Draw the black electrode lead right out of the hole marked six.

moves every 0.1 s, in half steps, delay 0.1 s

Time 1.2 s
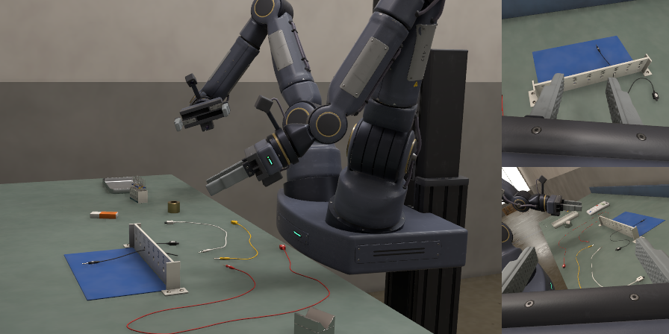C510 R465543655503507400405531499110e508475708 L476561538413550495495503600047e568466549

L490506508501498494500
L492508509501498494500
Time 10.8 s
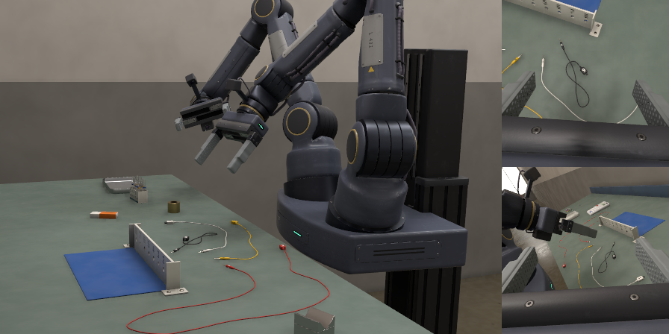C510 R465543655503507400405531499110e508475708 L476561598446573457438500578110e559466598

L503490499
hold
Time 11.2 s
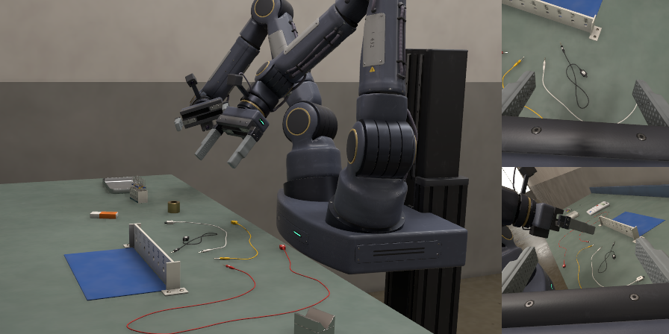C510 R465543655503507400405531499110e508475708 L476559598446572457438500578110e561465597

hold
hold
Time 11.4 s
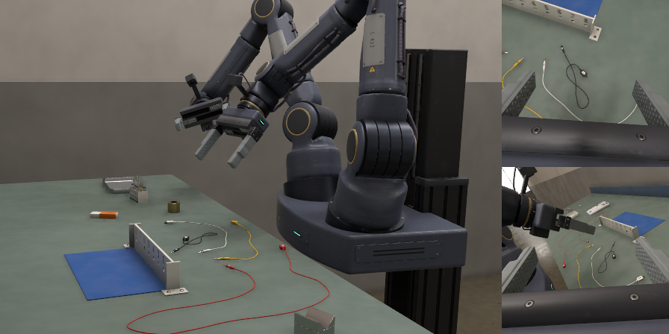C510 R465543655503507400405531499110e508475708 L476559598446572457437500578110e560465597

L501500498
hold
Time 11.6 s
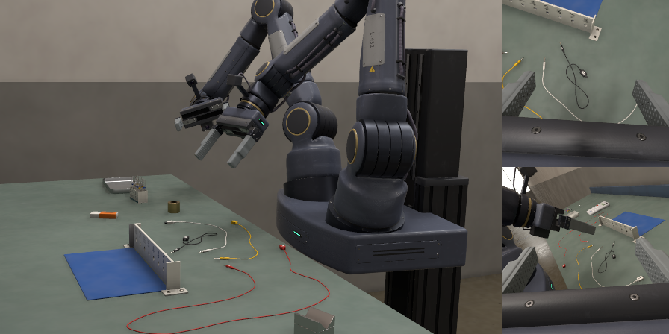C510 R465543655503507400405531499110e508475708 L476559598446572457437500578110e560465597

hold
hold
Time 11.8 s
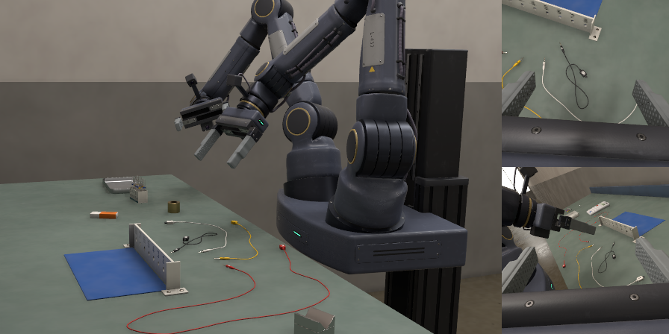C510 R465543655503507400405531499110e508475708 L475559598446572457437500578110e560465597

hold
hold
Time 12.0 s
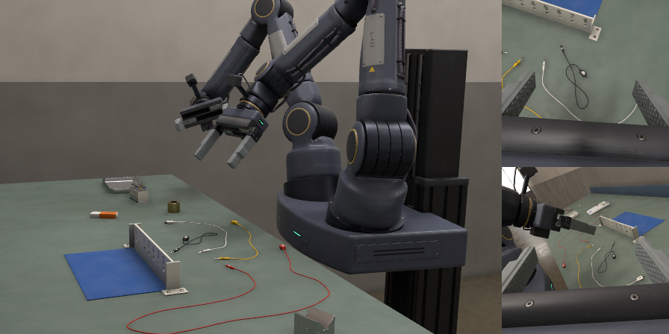C510 R465543655503507400405531499110e508475708 L475559598446572457437500578110e560465597

hold
hold
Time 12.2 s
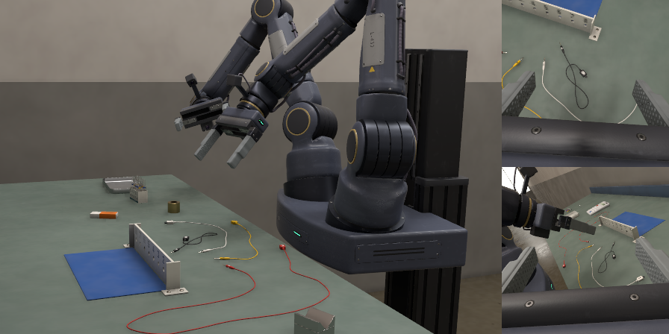C510 R465543655503507400405531499110e508475708 L475559598446572457437500578110e560465597

hold
hold
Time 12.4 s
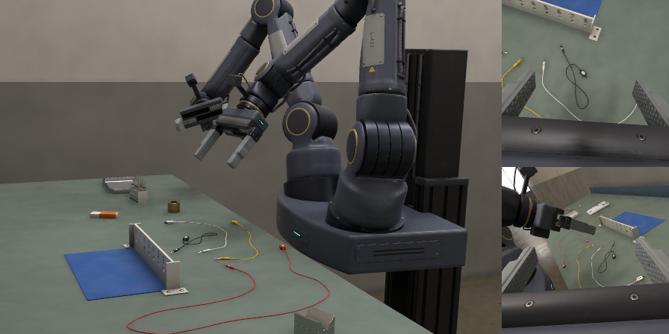C510 R465543655503507400405531499110e508475708 L475559598446572457437500578110e560465597

hold
hold
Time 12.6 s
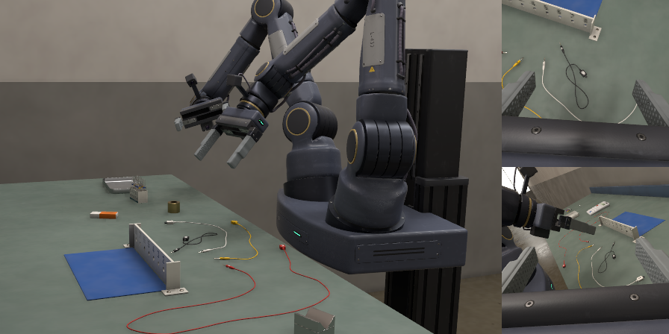C510 R465543655503507400405531499110e508475708 L475559598446572457437500578110e560465597

hold
hold
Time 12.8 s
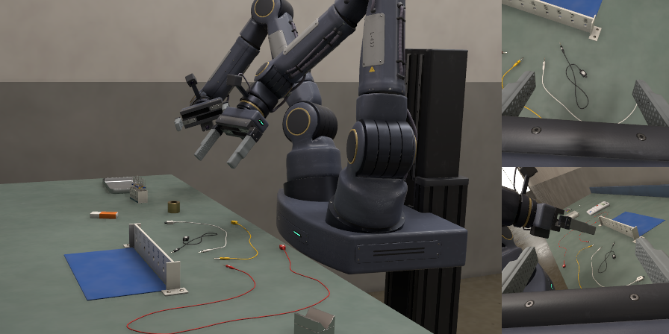C510 R465543655503507400405531499110e508475708 L475559598446572457437500578110e560465597

hold
hold
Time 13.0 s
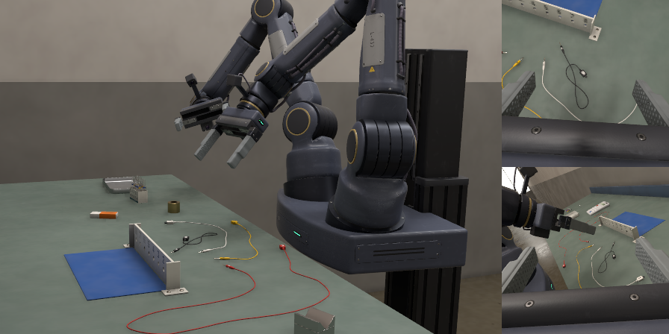C510 R465543655503507400405531499110e508475708 L475559598446572457437500578110e560465597

done
